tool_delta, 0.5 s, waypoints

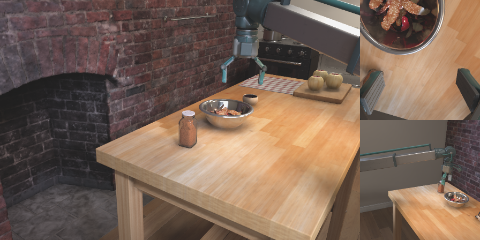R 194 260 978, 0 100 0, 99 0 -13, 96. Base. Camera 1340, 1 37 93, 100 -2 0

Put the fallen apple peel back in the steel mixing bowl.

R482514487500500500500
